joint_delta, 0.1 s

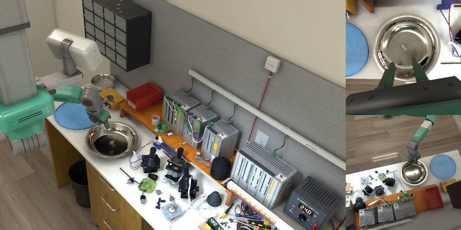R joints -84 84 95 131 114 80 119, 406 133 921, 32 7 -95, 20 -98 0, 40. Torso joints 102. Camera -295 -978 2050, 57 53 -63, 73 -68 8

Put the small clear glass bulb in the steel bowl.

done
